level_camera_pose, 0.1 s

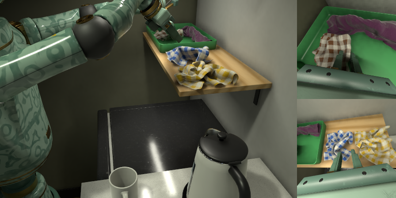R 93 231 855, 63 74 23, 33 0 -94, 28. L 109 311 1194, 42 75 51, 40 36 -84, 22. Base. Camera 679, -1 48 87, 100 1 0
R523558464563574523533500406028 L527578548542575551540536416022 B500500500

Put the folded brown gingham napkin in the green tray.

L527577548542575551539535415022
